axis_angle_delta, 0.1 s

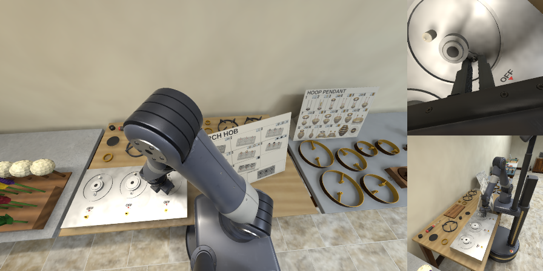R 219 317 79, 0 -1 -100, -66 -75 0, 12. Base. Camera 13 149 778, 59 -5 -81, -9 -100 0

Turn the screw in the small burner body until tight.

position: -0.1 -0.3 0.0; rotation: 0.00 0.00 1.00 27.5
base: 0.0 0.0 0.0
